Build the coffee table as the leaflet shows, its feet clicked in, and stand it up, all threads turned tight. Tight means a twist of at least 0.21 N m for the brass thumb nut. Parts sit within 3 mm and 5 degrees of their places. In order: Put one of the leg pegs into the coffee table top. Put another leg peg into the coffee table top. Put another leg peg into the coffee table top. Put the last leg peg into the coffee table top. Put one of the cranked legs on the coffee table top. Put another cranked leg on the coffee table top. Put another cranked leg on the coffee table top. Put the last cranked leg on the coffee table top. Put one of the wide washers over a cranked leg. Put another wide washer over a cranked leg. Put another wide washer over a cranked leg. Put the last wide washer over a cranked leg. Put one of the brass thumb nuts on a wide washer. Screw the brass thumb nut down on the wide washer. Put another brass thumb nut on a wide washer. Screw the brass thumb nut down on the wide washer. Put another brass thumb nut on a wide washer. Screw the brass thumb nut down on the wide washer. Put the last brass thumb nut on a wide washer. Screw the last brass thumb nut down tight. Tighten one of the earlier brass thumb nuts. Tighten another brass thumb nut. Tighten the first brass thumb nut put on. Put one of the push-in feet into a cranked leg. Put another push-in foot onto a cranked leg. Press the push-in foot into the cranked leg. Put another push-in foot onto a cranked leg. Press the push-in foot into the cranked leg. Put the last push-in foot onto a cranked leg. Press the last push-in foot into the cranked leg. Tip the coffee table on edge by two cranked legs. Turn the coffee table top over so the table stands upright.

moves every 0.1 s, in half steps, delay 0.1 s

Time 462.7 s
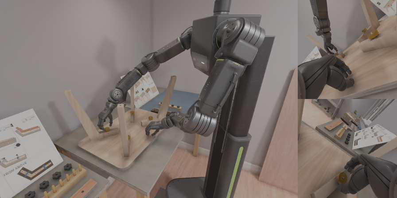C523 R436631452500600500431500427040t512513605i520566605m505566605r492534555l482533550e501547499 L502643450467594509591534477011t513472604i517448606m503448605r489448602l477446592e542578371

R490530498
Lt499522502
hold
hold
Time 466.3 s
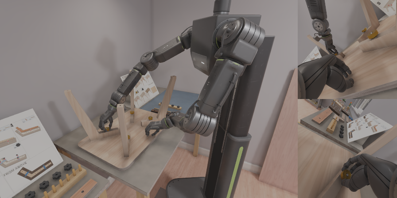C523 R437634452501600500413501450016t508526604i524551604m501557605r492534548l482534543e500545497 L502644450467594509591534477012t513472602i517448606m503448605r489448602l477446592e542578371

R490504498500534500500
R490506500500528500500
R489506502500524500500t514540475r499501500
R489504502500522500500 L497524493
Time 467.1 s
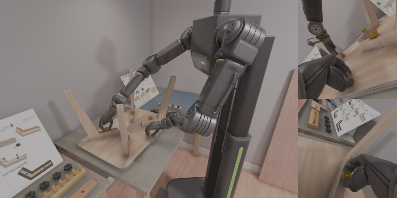C523 R437634452500600499403500477018t506525603i520553604m503559605r491536547l482535542e503550497 L502644450467594509591534477011t513471603i517448606m503448605r489448602l477446592e542578371

R491504502502520500500
R491504502500516500500
R491504502500512500500t516541474m501474487 Lt498525504
R491504502500510498500 Lt498524504
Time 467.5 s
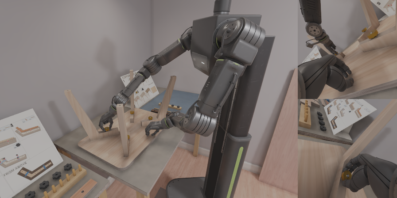C523 R437634452500600499401499487018t506525603i520553604m503559605r491536547l482535542e504551496 L502644450467594509591534477010t513471603i517448606m503448605r489448602l477446592e542578371

R492504500500510498500
R492504500500510498500
R494504501500510498500t518541474 L496524491t498526502
R494504501502508498500 L496522491t498527501
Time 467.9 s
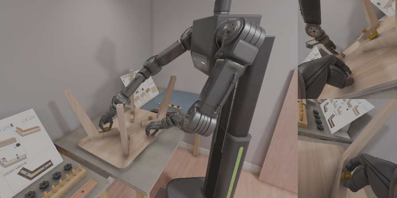C523 R436634452500600499400500492018t506525603i520553604m504559606r491536547l482535542e504552496 L502643451467594509591534477009t513470604i517448606m503448605r489448602l477446592e542578371

R494504501502508498500
R494504499500508500500 Lt497527501
R494504499500508500500
R494504499500508500500t518542473
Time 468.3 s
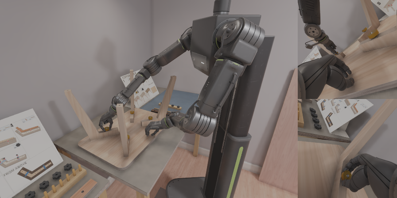C523 R436634452499600499400499497019t507525604i520553604m504559606r491536547l482535542e504552495 L502643450467594509591534477011t514471603i517448606m503448605r489448602l477446592e542578371

R494504499500510498500 Lt496526502
R494504499500510498500 L499522494
R494504499500510498500
R494504499500508500500 Lt496526502
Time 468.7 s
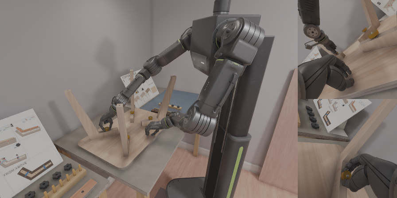C523 R436634452500600499400500501019t508525604i520554604m504559606r491536547l482535542e505553495 L502643450467594509591534477011t514471603i517448606m503448605r489448602l477446592e542578371

R494504499500508500500 L500522492t496526502
R494504499500510498500
R495504497500510498500
R495504497500510498500 Lt495527502
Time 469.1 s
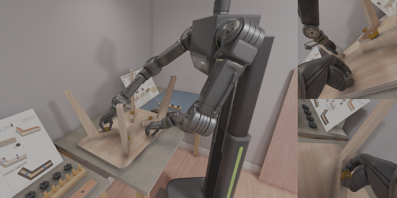C523 R436634452500600499400500505019t508525604i520554604m504559606r491536547l482535542e505553494 L502644451467594509591534477011t514471603i517448606m503448605r489448602l477446592e542578371

R495504497500508500500
R495506497500498500500
hold
hold
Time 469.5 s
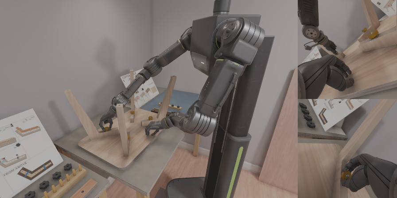C523 R436634452500600499400500506019t508525604i520554604m504559606r491536547l482535542e505553493 L502644451467594509591534477011t513471603i517448606m503448605r489448602l477446592e542578371

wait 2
Rt513530486i497486494m500482492
R495504497t504508498i499497499m500495499
Rt500499500i500501500m500501500
Rt500498500i499501500m501501500
Rt501498500i499502500m501501500 Lt495528502
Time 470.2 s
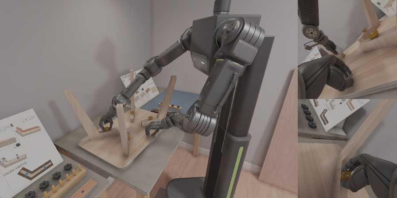C523 R437634452500600499400500505023t507523604i521555605m504562606r491536547l482535542e505553494 L502644451467594509591534477011t513471603i517448606m503448605r489448602l477446592e542578371

Rt501498500i499502500m501501500
Rt502492500i500507500m501505499r500500501l500499501 Lt495527502
Rt503489500i499513500m501509499r500499504l500498504
Rt503492500i499513500m501507499r500499503l500499503
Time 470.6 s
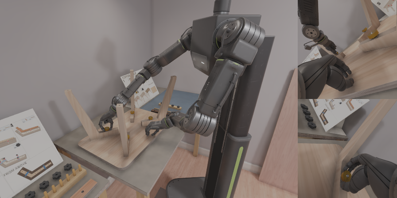C523 R437634452500600499400500506032t509518604i520560605m505565606r491536548l482535543e505553494 L502644451467594509591534477011t513471603i517448606m503448605r489448602l477446592e542578371

Rt503497501i499505501m500502500r500499505l501498503
Rt502500500i500498500m500497500r500500503l501499504
Rm500496500r500501503
Rr500500502 Lt496526503
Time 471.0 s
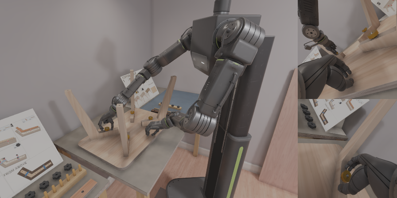C523 R437634452500600499400500506042t512513604i520567605m505568605r491535553l482532548e505553494 L502644451467594509591534477011t513471603i517448606m503448605r489448602l477446592e542578371

Ri500499500l500500501
R494506499500494500500m500499500l500500501
R492508498500472500500r500499501
R492508500500450498500 Lt497527501
